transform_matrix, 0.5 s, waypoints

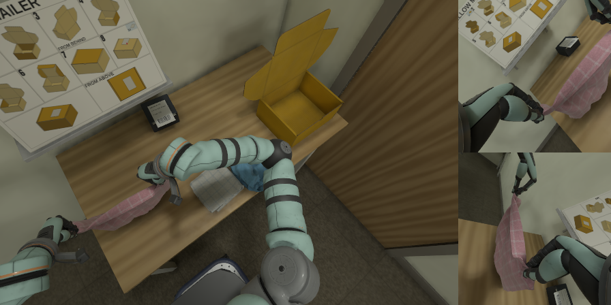R 467 -111 263, 0 0 -100, 75 67 0, 0, tips 12 28 105, 16 40 105, 3 41 106. L 471 120 267, 0 0 -100, -99 14 0, 0, tips 12 -36 105, 19 -44 106, 4 -36 104. Base. Camera 196 -133 897, 32 -28 -91, -60 -80 3
right matrix: -0.667 0.745 0.001 0.467 0.745 0.667 0.000 -0.111 -0.001 0.001 -1.000 0.263; gripper: 0.000; thumb: 0.012 0.028 0.105; index: 0.016 0.040 0.105; middle: 0.003 0.041 0.106
left matrix: -0.143 -0.990 0.004 0.471 -0.990 0.143 -0.001 0.120 0.001 -0.004 -1.000 0.267; gripper: 0.000; thumb: 0.012 -0.036 0.105; index: 0.019 -0.044 0.106; middle: 0.004 -0.036 0.104
base: 0.000 0.000 0.000

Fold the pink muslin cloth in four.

right matrix: -0.667 0.745 0.001 0.466 0.745 0.667 0.004 -0.112 0.002 0.003 -1.000 0.317; thumb: 0.014 0.046 0.100; index: 0.017 0.031 0.101; middle: 0.004 0.035 0.102
left matrix: -0.142 -0.990 0.004 0.470 -0.990 0.142 -0.001 0.121 0.000 -0.004 -1.000 0.319; thumb: 0.014 -0.054 0.099; index: 0.017 -0.032 0.101; middle: 0.004 -0.033 0.102
